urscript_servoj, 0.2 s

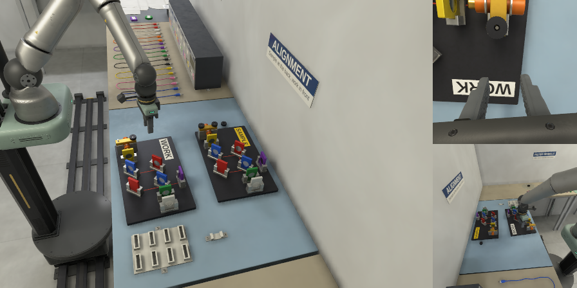R joints -24 40 -56 120 45 47 109, 439 -154 110, -3 -1 -100, -20 98 0, 38. Torso joints 576. Base. Camera 394 -1095 869, 24 70 -67, 96 -27 7
servoj([-0.4234, 0.6979, -0.9810, 2.0919, 0.7901, 0.8169, 1.8944])
rq_move(167)
set_torso([0.576])
set_base([0.000, 0.000, 0.0000])

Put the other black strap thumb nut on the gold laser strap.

servoj([-0.4112, 0.7605, -0.9243, 1.9622, 0.7392, 0.8586, 1.7743])
set_torso([0.578])
